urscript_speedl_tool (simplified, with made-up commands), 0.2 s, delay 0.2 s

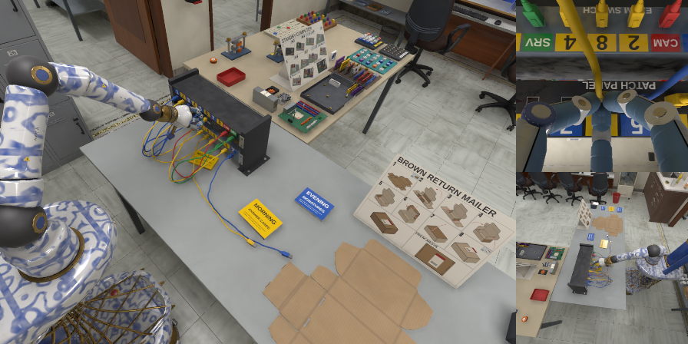R -180 758 897, 54 60 59, -44 -40 81, 0, tips 0 -10 147, 10 4 147, -3 1 146. Base. Camera 944, 6 77 64, 100 -8 0

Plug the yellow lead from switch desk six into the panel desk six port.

speedl(in_tool([-0.012, 0.010, 0.019, 0.00, 0.00, 0.00]), a=5)
rq_move(255)
set_thumb([0.000, 0.000, 0.000])
set_index([0.000, 0.000, 0.000])
set_middle([0.000, 0.000, 0.000])
set_base([0.000, 0.000, 0.00])
